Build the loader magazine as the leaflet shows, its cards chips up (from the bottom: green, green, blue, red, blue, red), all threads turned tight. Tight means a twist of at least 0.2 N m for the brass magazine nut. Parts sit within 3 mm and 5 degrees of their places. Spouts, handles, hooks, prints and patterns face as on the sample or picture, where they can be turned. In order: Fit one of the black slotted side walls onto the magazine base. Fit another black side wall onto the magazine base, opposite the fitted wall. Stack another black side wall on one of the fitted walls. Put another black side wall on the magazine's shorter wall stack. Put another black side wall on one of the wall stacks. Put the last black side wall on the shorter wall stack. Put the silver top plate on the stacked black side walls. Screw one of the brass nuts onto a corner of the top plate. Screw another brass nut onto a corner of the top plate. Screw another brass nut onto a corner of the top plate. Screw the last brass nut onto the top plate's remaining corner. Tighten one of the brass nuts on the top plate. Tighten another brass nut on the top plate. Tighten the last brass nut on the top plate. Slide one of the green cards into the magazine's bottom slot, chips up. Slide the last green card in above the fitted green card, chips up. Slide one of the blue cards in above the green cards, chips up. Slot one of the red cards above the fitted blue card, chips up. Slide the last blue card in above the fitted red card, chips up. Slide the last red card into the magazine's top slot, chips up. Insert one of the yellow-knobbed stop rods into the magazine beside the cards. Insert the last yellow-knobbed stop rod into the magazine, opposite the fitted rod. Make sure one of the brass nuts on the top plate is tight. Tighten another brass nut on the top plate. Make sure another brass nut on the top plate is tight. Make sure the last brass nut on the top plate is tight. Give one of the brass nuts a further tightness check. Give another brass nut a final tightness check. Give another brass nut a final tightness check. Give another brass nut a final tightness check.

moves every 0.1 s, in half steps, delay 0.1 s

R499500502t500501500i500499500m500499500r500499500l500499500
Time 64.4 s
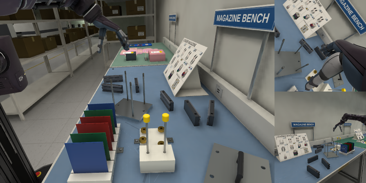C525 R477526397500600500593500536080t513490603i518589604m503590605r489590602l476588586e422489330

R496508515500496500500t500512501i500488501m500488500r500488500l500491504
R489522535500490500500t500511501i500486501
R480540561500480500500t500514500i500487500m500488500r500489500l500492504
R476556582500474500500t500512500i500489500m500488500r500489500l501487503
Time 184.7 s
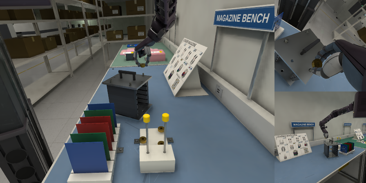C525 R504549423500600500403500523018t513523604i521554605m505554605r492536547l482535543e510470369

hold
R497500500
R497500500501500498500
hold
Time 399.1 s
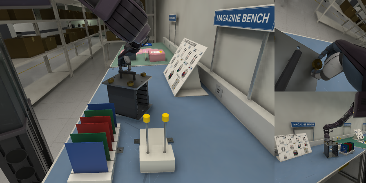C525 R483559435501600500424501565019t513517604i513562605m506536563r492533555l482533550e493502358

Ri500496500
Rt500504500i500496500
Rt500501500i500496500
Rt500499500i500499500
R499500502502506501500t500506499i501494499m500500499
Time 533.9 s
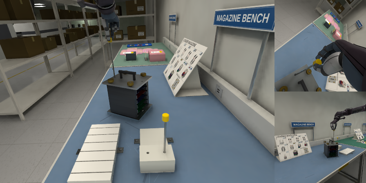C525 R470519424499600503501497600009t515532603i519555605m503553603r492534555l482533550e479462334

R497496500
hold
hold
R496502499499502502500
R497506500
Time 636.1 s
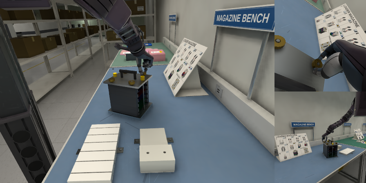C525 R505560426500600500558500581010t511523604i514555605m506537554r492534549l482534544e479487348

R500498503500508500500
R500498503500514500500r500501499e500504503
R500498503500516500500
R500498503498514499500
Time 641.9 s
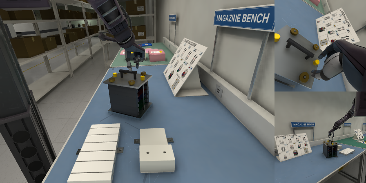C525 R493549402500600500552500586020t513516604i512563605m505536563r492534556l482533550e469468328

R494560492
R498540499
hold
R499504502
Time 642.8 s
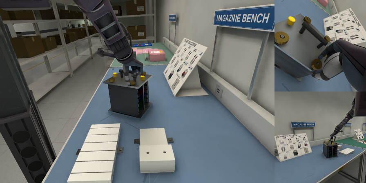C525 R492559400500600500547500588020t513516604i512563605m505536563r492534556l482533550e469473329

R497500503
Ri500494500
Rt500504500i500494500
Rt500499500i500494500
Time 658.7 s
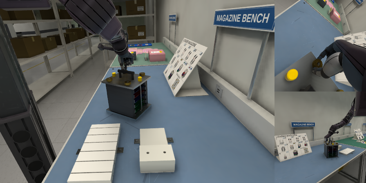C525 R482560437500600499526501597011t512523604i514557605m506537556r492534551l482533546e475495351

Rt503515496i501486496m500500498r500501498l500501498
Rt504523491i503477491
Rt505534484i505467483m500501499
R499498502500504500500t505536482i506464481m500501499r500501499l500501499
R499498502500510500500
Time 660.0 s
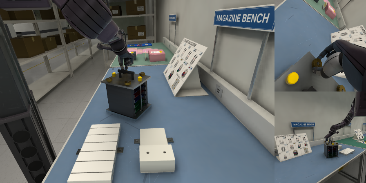C525 R482559437500600500536500593010t513524604i515556605m506538552r492536547l481536542e472497351

R496500505500508500500
R497500503500514500500t504521493i504479493
R496500502500520500500t505526490i504476490l500499501
R496500502500520500500t506530488i504473488
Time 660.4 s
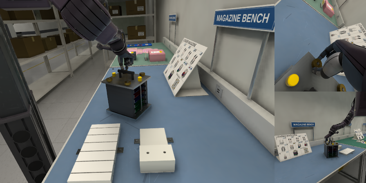C525 R482559437500600500543500590011t512523604i513556605m506538552r492536547l481536542e471499351

R496500502498516499500t507533485i505470485
R499498502t508536482i507467483
Rt509537481i507466482
R499500502500500500500
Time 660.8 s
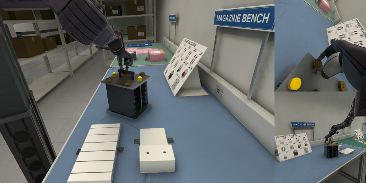C525 R482560437501600500548500588010t511524604i513555605m506538552r492536547l481535543e469501351

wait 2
R499498502500508500500
R499498502500516500500
R499498502500520500500
R499498502500520500500
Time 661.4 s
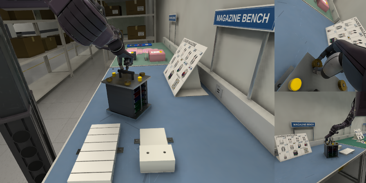C525 R482559437500600500553500585010t510524604i513555605m506538552r492536547l481535543e467502352

R500500500500514500500t511537481
hold
hold
R499498502498506499500t513537480
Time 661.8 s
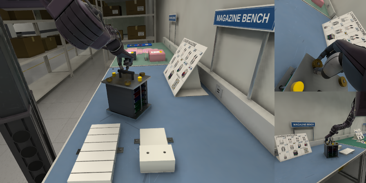C525 R482559437500600500559500580010t509524604i514555605m506538552r492536547l481535543e466503352

R499500502498510499500
R499500502500512500500
R499500502500510500500
R499500502500508500500
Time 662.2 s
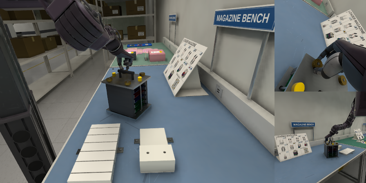C525 R482559437500600500563500577010t509524604i514556605m506538552r492536547l481535543e465505353

hold
Rt514537480
hold
hold
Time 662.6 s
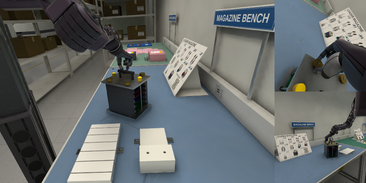C525 R482560437500600500565500576010t510524604i514556605m506538552r492536547l481535543e465505353

R499498502500504500500
R499498502500506500500
R499500502500508500500t514537480i506466482
hold
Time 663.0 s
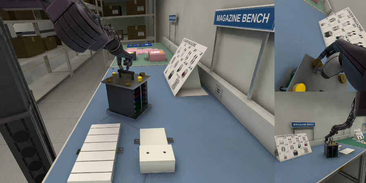C525 R482559437500600500566500575010t510524604i514556605m506538552r492536547l481535543e464506353

R499500502500506500500
hold
hold
R499500502498492499500t511530487i504474488
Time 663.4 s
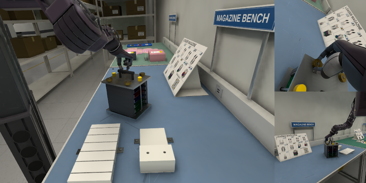C525 R482559437500600500568500573010t512524604i513556605m506538552r492536547l481535543e464506353

R499500502498482499500t504511497i501490497
R499498502500474500500t500499500i500501500
R499498502500476500500t499497500i500503500
R499500502500484500500t499495500i500505500
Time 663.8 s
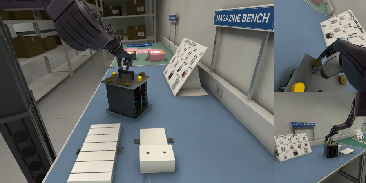C525 R482559437501600500559500581013t512522604i513558605m506538552r492536547l481535543e466503352

Rt500492500i500507500m500499504r500499504l501498502
Rt501495500i500504500m500498506r500499503l501498503
Rt501498500i499500500m500499507r500498506l501499504
Rm500500505r500500503
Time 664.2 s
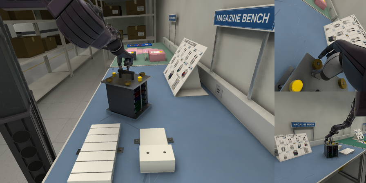C525 R482559437501600500555500584021t512515604i513564605m506536557r492535550l482533545e467503352

R499492502t500505500i499496500m500500504r500499505l500500504
R499478502t500502500i500498500
R499460502t501506499i501496499r500499502e518480494
R499444502t500502500i500498500e524474494
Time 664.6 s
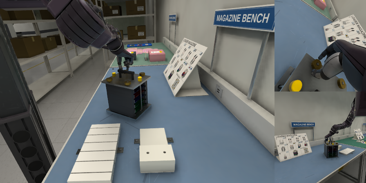C525 R482557437501600500555500583017t512518604i512560605m506536562r492534555l482533549e468501351

R499442502t500504500i500497500e521476494
R499452502t501507499i501493499m500500498r500500498l500500498
R499468502t500501500i500499500m500501501r499500500l501500500
Rt500498501i500502501r500500501l500500501
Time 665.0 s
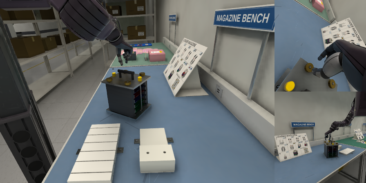C525 R482547437501600500555500583008t513524604i513555604m506536561r492533554l482533549e471498350

Rt499496501
R499500502
Rt500499500
hold
B497507505
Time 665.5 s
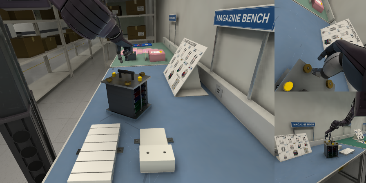C525 R482546437501600500555500583014t513521605i513558606m506537563r492533556l482533550e471498350

B491518514
B484532525
B478542534
B473550540
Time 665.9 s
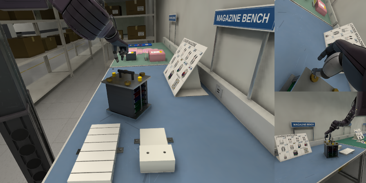C525 R471546450500600500550500587014t513521605i513558606m506537563r492533556l482533550e465498363

B469556545
B469557546
B470556545
B473550541
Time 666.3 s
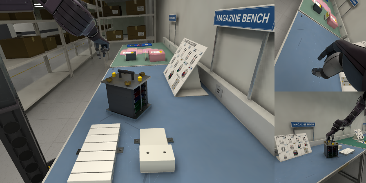C525 R442546474501600500538500592014t513521605i513558606m506537563r492533556l482533550e448498386

B477543534
B483532526
B491519515
hold
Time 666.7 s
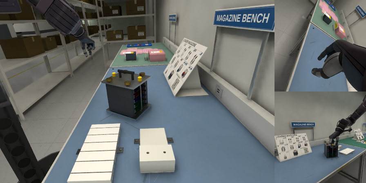C525 R422546486501600500531500595014t513521605i513558606m506537563r492533556l482533550e437497399

hold
hold
hold
hold
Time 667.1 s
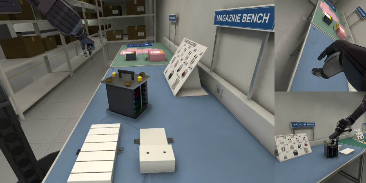C525 R425546485500600500531500595014t513521605i513558606m506537563r492533556l482533550e437497399

hold
hold
hold
R500500500
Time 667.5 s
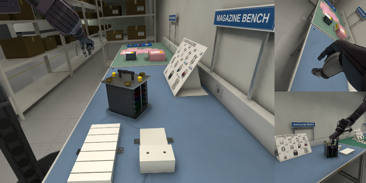C525 R424546486501600500531500595014t513521605i513558606m506537563r492533556l482533550e437498399

hold
hold
R506500487485492496500
R517504467471484491500
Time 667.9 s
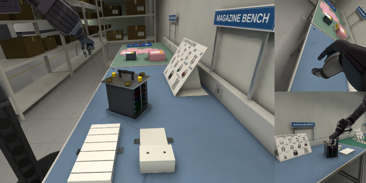C525 R424546485501600498530502595014t513521605i513558606m506537563r492533556l482533550e437497400

R532510446452472486500
R538520433439466482500
R543528424429460479500e540458536
R540534421426458477500e544450550
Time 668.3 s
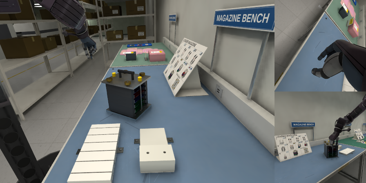C525 R431549472516592465512534593014t513521605i513558606m506537563r492533556l482533550e443491403

R539538426427460478500e553434568
R536542426431462479500e548430585
R538546424431462479500e538436600
R541550420427460478500e521454612
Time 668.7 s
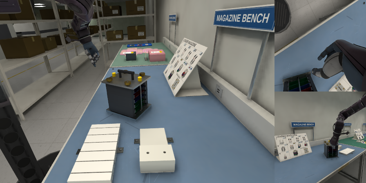C525 R440557457541565436498571570014t513521605i513558606m506537563r492533556l482533550e452479418

R541552420427460478500e503478618
R540552419427460478500e486502616
R534544429437464481500e476518597
R528534442450472484500e471528572
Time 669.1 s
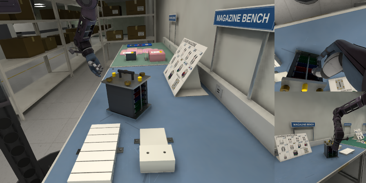C525 R449564441565525428497595530014t513521605i513558606m506537563r492533556l482533550e450478438

R517522465469482490500e477524543
R504512483
hold
hold
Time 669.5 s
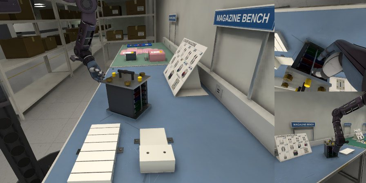C525 R452567437571512431500599516014t513521605i513558606m506537563r492533556l482533550e447481444

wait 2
Rt500495501i500506501m499500503
Rt500485501i501513501m498505521
Rt500477500i504520501m497523538
Rt500476498i505524498m498547536
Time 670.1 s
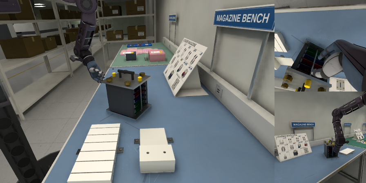C525 R451567437571512431499599517028t512512606i514568607m506538577r492533556l482533550e447481444

Rt500483497i505517497m500545520
Rt500490498i504509498m502525505
Rm503513500
hold
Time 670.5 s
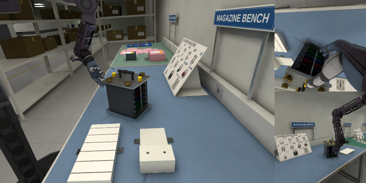C525 R451567437571512431499599517080t512490603i520588605m503584606r492533556l482533550e447481444

Rt500503501i500498501m501499500
R504496493t500512501i500486501m500489499
R511490478t500511501
R524484462t500512500i500490499m500489499
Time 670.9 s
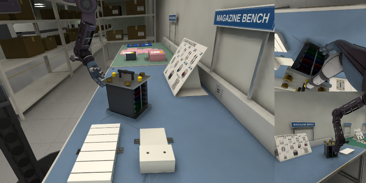C525 R452567436571512431499599517070t512497605i520579606m505581605r492533556l482533550e448480442

R533480455t500511500i500492499m500488500
R536484457498498499500t500512500i500489500m500488501e519480453
R531492469t500513500i500487500m500488500e514488459
R519498484t500511500i500489500m500490500
